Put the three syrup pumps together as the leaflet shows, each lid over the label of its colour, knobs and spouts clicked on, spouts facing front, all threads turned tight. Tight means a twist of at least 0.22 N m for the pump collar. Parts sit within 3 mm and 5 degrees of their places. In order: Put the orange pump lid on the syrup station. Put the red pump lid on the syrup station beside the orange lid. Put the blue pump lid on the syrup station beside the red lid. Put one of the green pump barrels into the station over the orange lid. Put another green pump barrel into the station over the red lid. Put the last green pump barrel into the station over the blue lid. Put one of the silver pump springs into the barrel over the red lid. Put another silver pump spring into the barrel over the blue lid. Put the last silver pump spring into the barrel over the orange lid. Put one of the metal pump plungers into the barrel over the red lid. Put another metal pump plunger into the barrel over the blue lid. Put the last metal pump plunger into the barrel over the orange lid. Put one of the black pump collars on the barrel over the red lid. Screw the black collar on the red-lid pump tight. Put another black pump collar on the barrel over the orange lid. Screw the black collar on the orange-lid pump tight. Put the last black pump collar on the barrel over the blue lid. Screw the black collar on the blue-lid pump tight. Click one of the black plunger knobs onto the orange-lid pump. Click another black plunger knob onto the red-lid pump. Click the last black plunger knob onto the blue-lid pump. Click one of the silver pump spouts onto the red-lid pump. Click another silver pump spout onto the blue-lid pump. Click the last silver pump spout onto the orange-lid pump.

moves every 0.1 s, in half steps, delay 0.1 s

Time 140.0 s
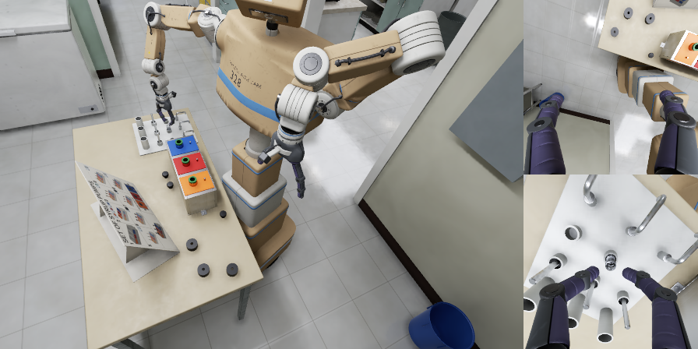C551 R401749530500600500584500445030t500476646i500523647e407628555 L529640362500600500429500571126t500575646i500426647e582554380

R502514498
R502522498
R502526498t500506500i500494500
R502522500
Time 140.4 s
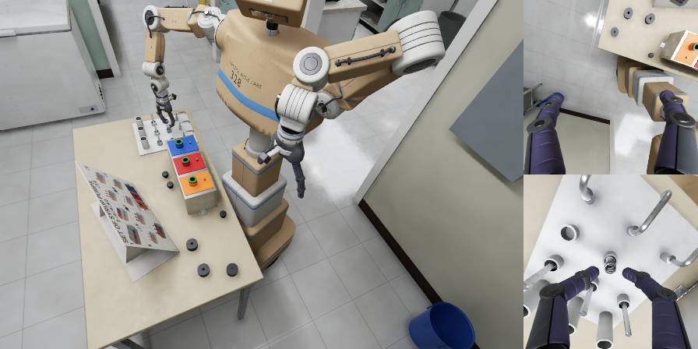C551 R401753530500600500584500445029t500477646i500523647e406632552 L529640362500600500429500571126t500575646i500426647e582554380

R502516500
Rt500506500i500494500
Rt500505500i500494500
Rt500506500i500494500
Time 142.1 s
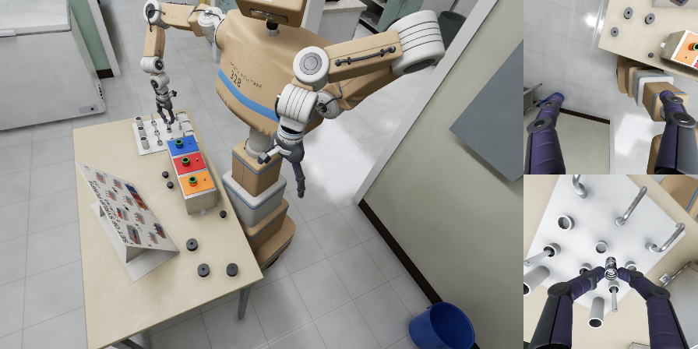C551 R405742523499600499585500447013t500485646i500515647e407626556 L529640362500600500429500571126t500575646i500426647e582554380

R545438410500494498500
R547438410502494498500
R547438410502492500500
R545436410500492500500
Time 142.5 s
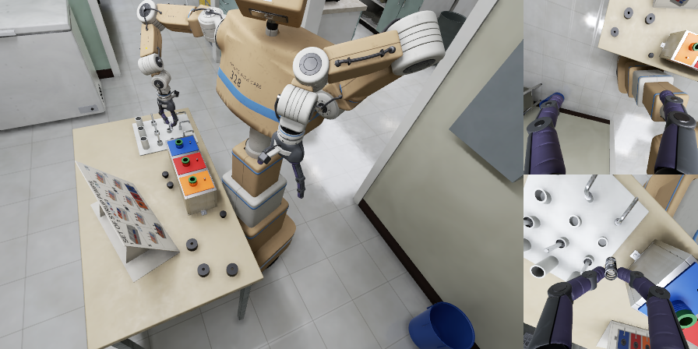C551 R415727502500600500587500451013t500485646i500515647e401626542 L529640362500600500429500571126t500575646i500426647e582554380

R545438410500492500500e470488392
R545444410500492498500e477478381
R547450408502492498500e483464369
R549464405502492500500e498462358
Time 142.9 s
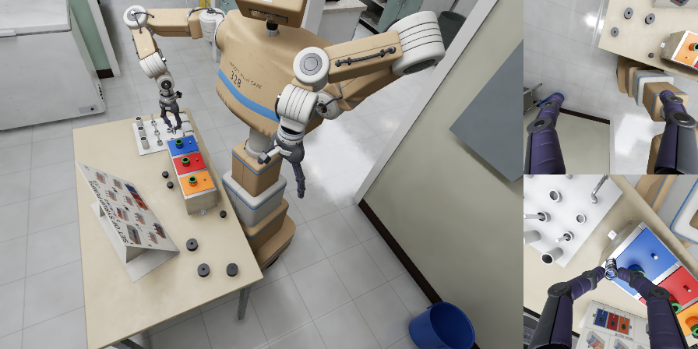C551 R423716485500600499590500456013t500485646i500515647e396624525 L529640362500600500429500571126t500575646i500426647e582554381

R552480401500492500500e514470361
R552492397500492498500e527484371
R554496397500492498500e537496382
R552496399498492500500e544502394
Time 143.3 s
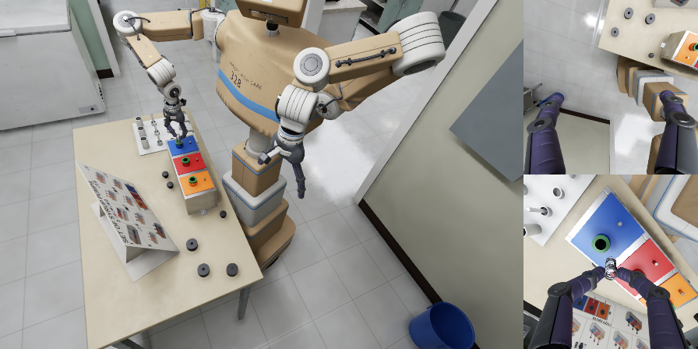C551 R433712464500600500592500462013t500485646i500515647e399618496 L529640362500600500429500571126t500575646i500426647e583554381

R554496397498494500500e552504401
R552496399498494500500e559502405
R552498397498494500500
R548500402498494500500
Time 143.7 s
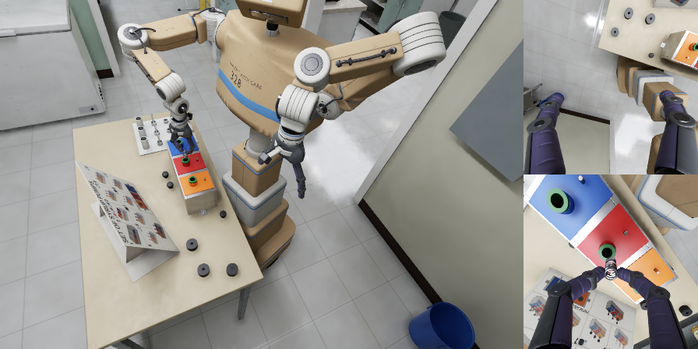C551 R444711443500600501594500466013t500485646i500515647e410618475 L529640362500600500429500571126t500575646i500426647e583554381

R543504414498496500500
R532510436
R520514461498498500500
R507510486
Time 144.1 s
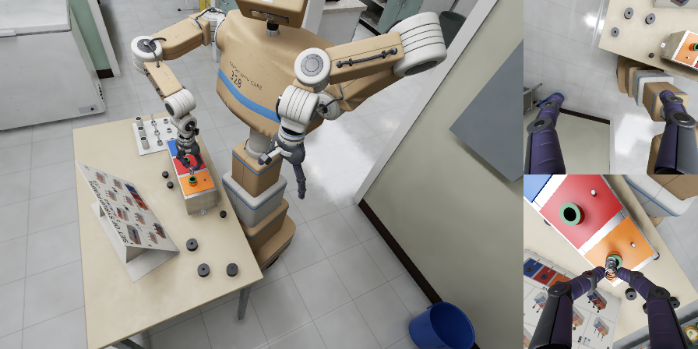C551 R453713423500600501595500469013t500485646i500515647e424620460 L529640362500600500429500571126t500575646i500426647e583554381

R502502498
hold
hold
hold
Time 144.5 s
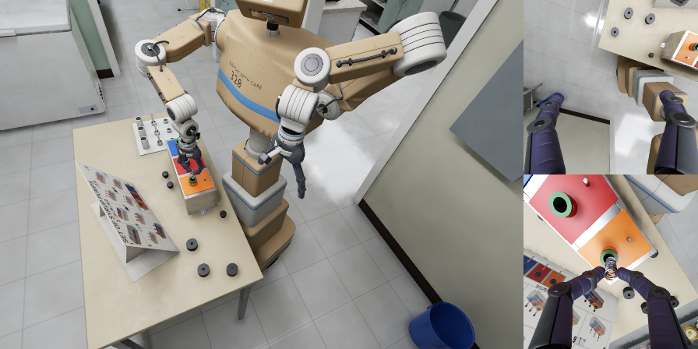C551 R454714422500600500595500470013t500485646i500515647e425621460 L529640362500600500429500571126t500575646i500426647e583554381

hold
R498498506
R498498508
hold
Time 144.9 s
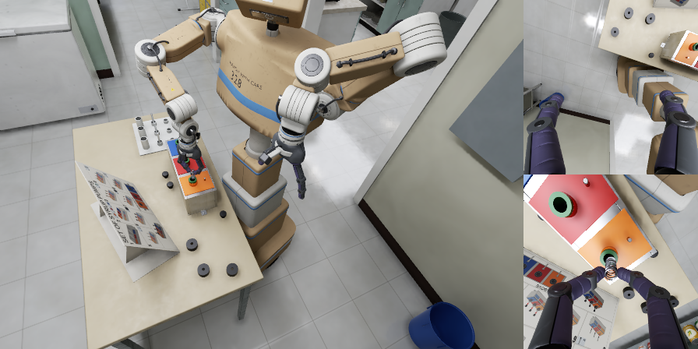C551 R454714422500600500595500469013t500485646i500515647e424621460 L529640362500600500429500571126t500575646i500426647e583554380

hold
hold
R498506502
R496516502
R496518502
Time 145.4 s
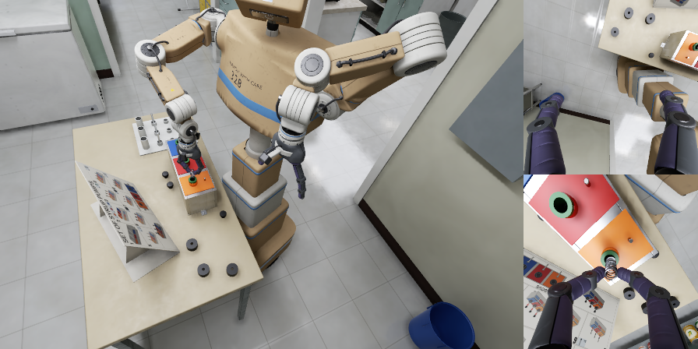C551 R453716422500600500595500470013t500485646i500515647e425622460 L529640362500600500429500571126t500575646i500426647e583554380

R498514502
R500510502
R500508504
hold
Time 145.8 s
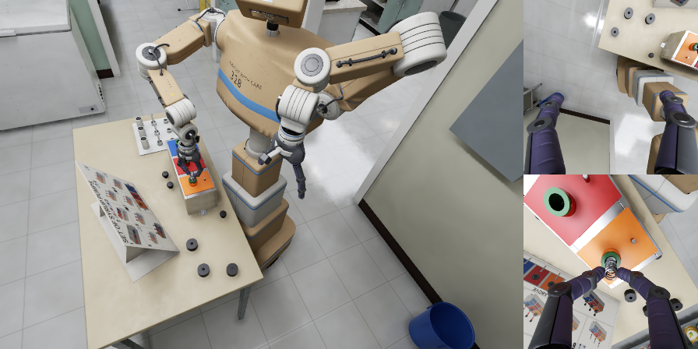C551 R453719422500600500595500469013t500485646i500515647e425623460 L529640362500600500429500571126t500575646i500426647e583554380

hold
hold
R500508502
R500520502
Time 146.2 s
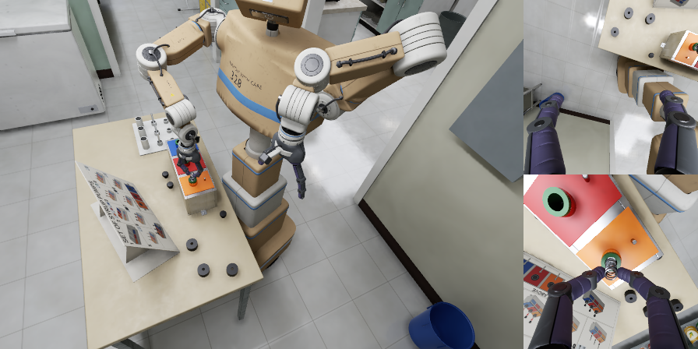C551 R453720422500600500595500469013t500485646i500515647e425624460 L529640362500600500429500571126t500575646i500426647e583554380

R502522502
R500518504
R502510504
hold
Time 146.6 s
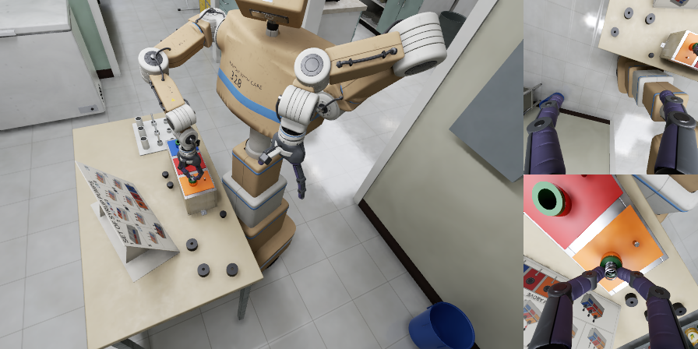C551 R453724422500600500595500470013t500485646i500515647e426627460 L529640362500600500429500571126t500575646i500426647e583554380

R500498502
hold
Rt500507497i500490496
Rt500502499i500497499
R500496504t500499500i500501500
Rt500497500i500503500
Rt500495500i500505500
Rt500493500i500507500
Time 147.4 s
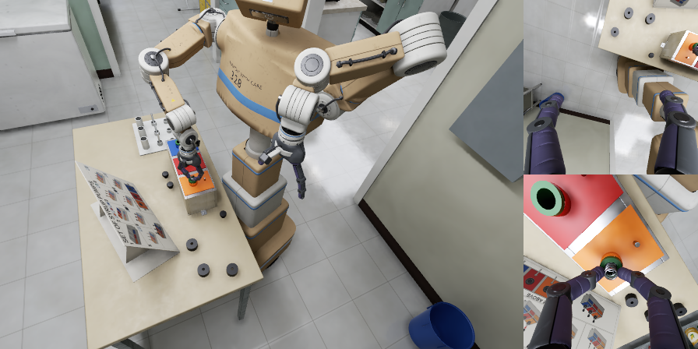C551 R453724422500600500595500469016t500484646i500517647e426627460 L529640362500600500429500571126t500575646i500426647e583554380

Ri500505500
Rt500497500
hold
hold
